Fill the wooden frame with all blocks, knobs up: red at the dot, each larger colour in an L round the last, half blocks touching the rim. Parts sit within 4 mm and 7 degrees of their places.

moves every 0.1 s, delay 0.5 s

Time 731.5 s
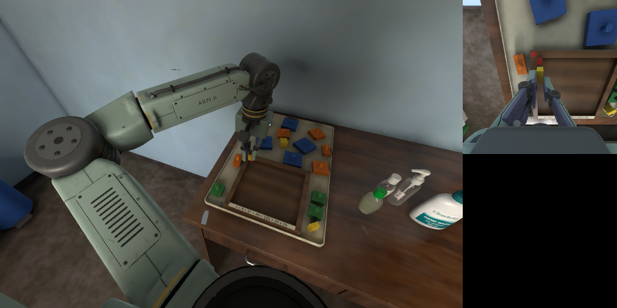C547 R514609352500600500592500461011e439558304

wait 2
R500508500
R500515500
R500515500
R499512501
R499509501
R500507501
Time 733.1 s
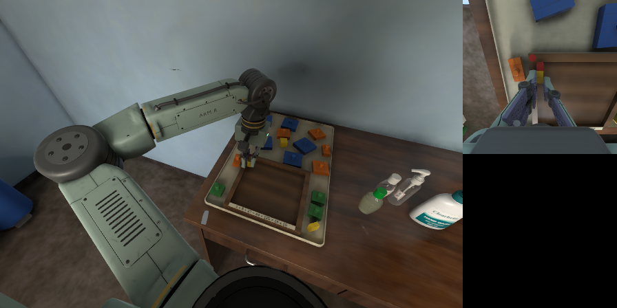C547 R514617353500600500592500461011e438563304

R501498500
R501492500
R501486499e502490499
R503484496500502500500e503487499
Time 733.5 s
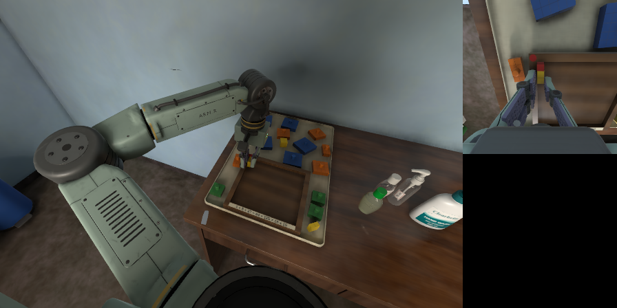C547 R514617353500600500592500461017e438563304

R508484491500505500500e502491500
R516490481500510500500e504496503
R522497473500514500505e505499505
R526500468500516500500e507499507
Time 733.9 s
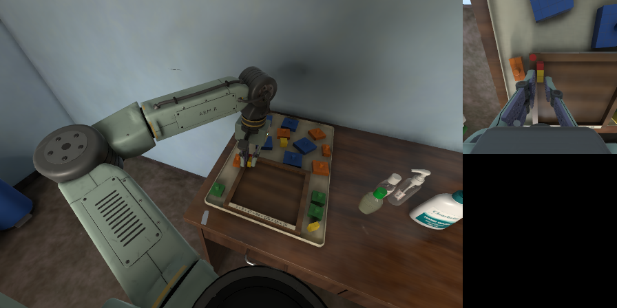C547 R514614352500600500592500461017e438561304

R528500467500517500500e510499510
R530500465500518500500e513499513
R528500466499518500500e515498514
R529500465499519500500
